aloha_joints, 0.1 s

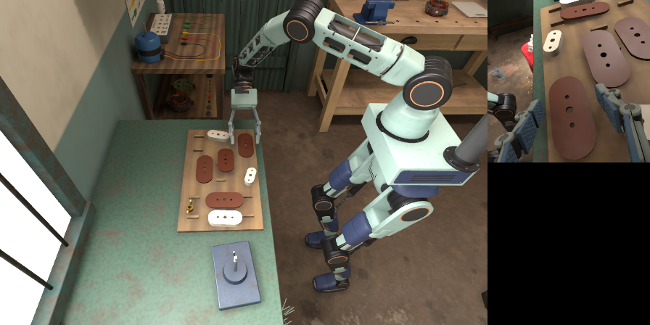R joints 25 72 -19 74 -126 -86 -159, 488 -134 40, -3 78 -63, 100 4 -1, 78. Torso joints 411. Base. Camera 533 640 814, -4 -65 -76, -100 2 3
[0.442, 1.249, -0.332, 1.291, -2.200, -1.497, -2.782, 0.56, 0.411, 0.000, 0.000, 0.000]

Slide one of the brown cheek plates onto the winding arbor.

[0.443, 1.259, -0.329, 1.291, -2.196, -1.487, -2.788, 0.56, 0.411, 0.000, 0.000, 0.000]
